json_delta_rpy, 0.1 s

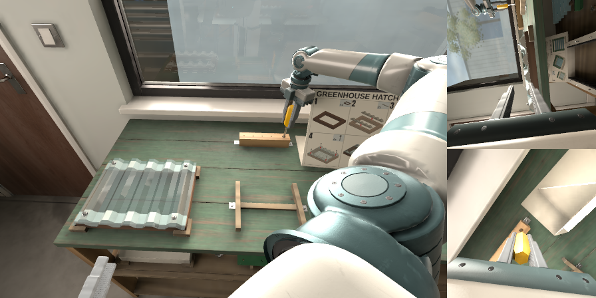R 410 -739 123, 1 0 -100, -95 30 -1, 28. L 440 29 68, 67 -74 1, 0 0 -100, 40. Base. Head -45 44. Camera 110 -60 642, 51 -51 -70, -71 -71 0

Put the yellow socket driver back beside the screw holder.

{"right": {"position": {"x": 0.3, "y": 0.3, "z": -1.5}, "grip": 0.00}}
